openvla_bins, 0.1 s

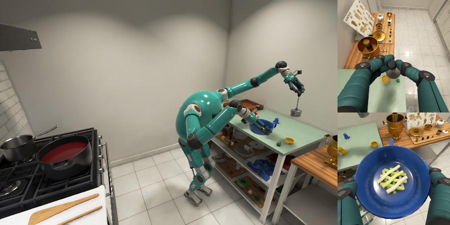R 554 84 967, 78 51 35, 13 41 -90, 122, tips 0 -75 144, 12 66 147, -12 63 148. L 911 -141 1112, 31 88 -36, -92 19 -33, 4, tips 0 10 144, 12 -7 145, -12 -16 146. Base. Camera 795, -4 -91 -40

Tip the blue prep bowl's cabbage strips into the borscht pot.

128 128 128 128 128 128 218 128 128 128 128 128 128 128 128 128 128 128 128 128 128 128 0 128 128 128 128 128 128 128 128 128 129 120 115
